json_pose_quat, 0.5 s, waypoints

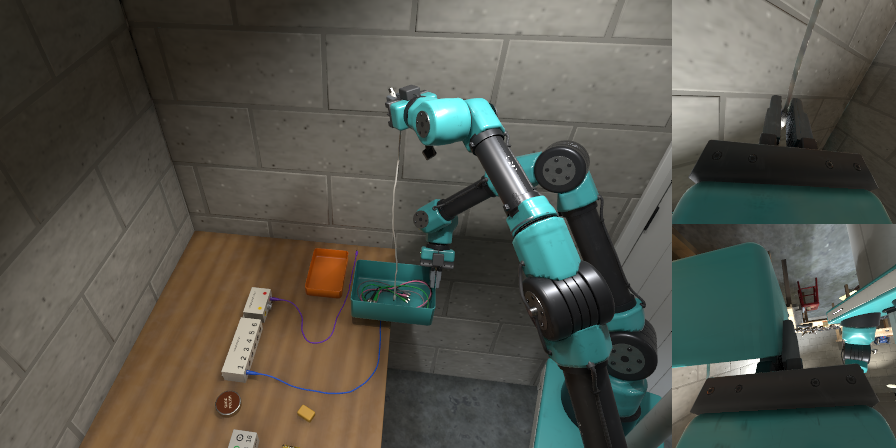R 509 -270 941, -17 62 -77, -96 -28 0, 3. L 662 -254 1505, 69 -67 -28, 67 73 -9, 11. Camera 374 652 2021, 32 -66 -68, -91 -42 -2
{"right": {"position": [0.509, -0.270, 0.941], "rotation": [0.207, -0.752, 0.565, 0.272], "gripper": 0.003}, "left": {"position": [0.662, -0.254, 1.505], "rotation": [0.547, 0.264, 0.754, -0.251], "gripper": 0.011}}

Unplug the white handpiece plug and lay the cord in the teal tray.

{"right": {"rotation": [0.211, -0.752, 0.563, 0.270], "gripper": 0.001}, "left": {"position": [0.740, -0.305, 1.436], "rotation": [0.605, 0.210, 0.705, -0.304], "gripper": 0.000}}
